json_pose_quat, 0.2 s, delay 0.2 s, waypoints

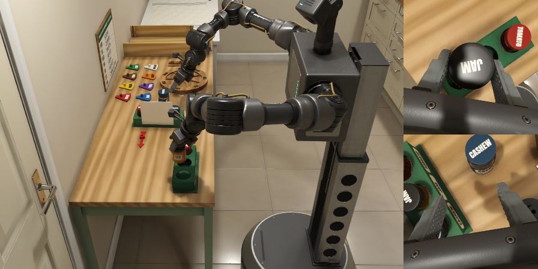R 625 -380 143, 49 -18 -85, -37 -93 -1, 68. L 561 130 176, 37 -36 -86, -70 -72 0, 53. Base. Camera 402 1382 1141, 5 -81 -59, -100 -5 -1
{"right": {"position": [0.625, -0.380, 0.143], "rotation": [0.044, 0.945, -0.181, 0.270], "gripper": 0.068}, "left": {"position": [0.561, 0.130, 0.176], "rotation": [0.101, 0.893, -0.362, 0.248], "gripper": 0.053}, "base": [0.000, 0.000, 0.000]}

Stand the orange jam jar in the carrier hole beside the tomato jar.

{"right": {"position": [0.650, -0.416, 0.147], "rotation": [0.065, 0.935, -0.231, 0.262]}, "left": {"gripper": 0.043}, "base": [0.000, 0.000, -0.001]}
